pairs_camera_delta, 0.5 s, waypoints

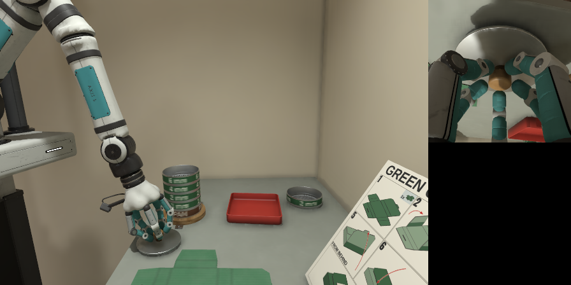R -156 245 705, 35 92 19, 70 -39 60, 31, tips 0 -24 146, 23 -8 146, 14 19 146, -14 19 146, -22 -7 145. Base. Camera 1240, -4 -98 -21

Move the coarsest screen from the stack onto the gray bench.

position x=+0 y=-7 z=-1 grip=+23 thumb thumb_x=+0 thumb_y=-12 thumb_z=+1 index index_x=+11 index_y=-3 index_z=+1 middle middle_x=+7 middle_y=+10 middle_z=+1 ring ring_x=-7 ring_y=+11 ring_z=+1 little little_x=-12 little_y=-4 little_z=+1
